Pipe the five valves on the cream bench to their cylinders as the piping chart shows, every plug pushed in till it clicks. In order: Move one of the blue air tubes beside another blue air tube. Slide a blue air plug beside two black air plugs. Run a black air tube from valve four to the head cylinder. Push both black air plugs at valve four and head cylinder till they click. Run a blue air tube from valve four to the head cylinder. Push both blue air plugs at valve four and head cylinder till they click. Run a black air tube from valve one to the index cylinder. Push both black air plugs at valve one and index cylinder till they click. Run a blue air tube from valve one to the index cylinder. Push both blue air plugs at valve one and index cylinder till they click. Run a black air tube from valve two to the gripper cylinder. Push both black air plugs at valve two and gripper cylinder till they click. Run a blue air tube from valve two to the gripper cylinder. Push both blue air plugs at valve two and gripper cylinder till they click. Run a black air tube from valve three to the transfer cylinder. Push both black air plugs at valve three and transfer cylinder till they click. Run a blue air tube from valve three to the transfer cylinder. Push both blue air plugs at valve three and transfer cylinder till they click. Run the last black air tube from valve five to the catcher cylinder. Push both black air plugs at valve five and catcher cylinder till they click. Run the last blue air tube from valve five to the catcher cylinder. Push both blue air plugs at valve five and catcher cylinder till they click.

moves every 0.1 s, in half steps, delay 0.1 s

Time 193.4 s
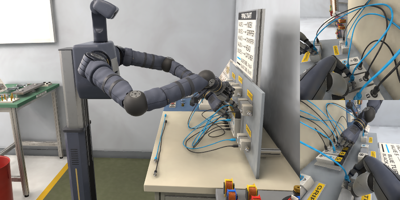C515 R589593566577564496505500600000t516536624i516557626m507545563r490543556l478542551e483574511 L594623610575564486518500598001t516464624i516443626m507455562r490457555l478458550e523567705

R493494500t500498500i500501500 L494492501t500501500i500499500
R482480498499502502500t500498500i500502500 L485478502500498500500t500502500i500498500
R468466495500510500500t500497499i500503499 L471464506498492499500t500503499i499497499
R452458487501522498500t500497500i499503500 L458454514498480499500t500504500i499496500m500500502r500501502l501500501
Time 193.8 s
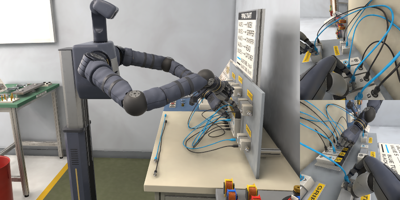C515 R587592566576565496506500600003t516534624i516559626m507545563r490543556l478542551e482573510 L592621610575564487518500598003t515466625i516441626m507455563r490458556l478459551e523567706

R436470477501532498500t499497500i499504500m500500502r500498503l500500502 L447456529498468499500m500502504r500501506l501501504
R428490468501536498500m500499507r500498506l501498505 L438468540499462497500i500498500m500501507r500501505l501501503
R427512462501536498500t499499501m500499505r500498506l501497505 L432484545499462497500m500500505l501502505
R430526462501538498500m500499507r500500502l501498505 L431496547498462499500m500500503r500500502l500500503
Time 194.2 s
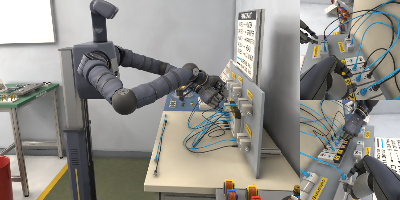C515 R575586561575564480526499597008t516531624i515563626m507544565r490541559l478541553e471570502 L581613617577564501498501600008t515470625i515437626m507457567r490459560l478460554e517576714

R432536461503538499500m500500505r500500502l500500503 L430504549498462499500m500500502r500500502l500500503
R434542462503538499500m500500505r500500502l500500502 L430508549499462497500m500500502r500500502l500500502e473534514
R436544463501538498500r500499503l500500502 L432510550501462498500m500500502r500500502
R436546463500538500500r500500502 L434514551500462500500m499500502r500500502l500500501
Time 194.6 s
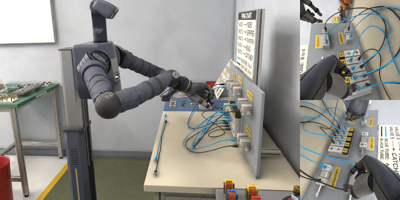C515 R559593552567563462551497586008t515530625i515564626m507544573r490540563l478540558e458571496 L567612628575563521470503595009t515470625i515436626m507457571r490459563l478460558e509585719

R436548463500540500500r500500502 L435518552500462500500m499500502r500500502l500500501
R436548463501540498500 L437520553500462500500m500500502
R438548464501538498500 L439522554500462500500r500501501
R436550463500538500500 L440526555502462501500m500500501
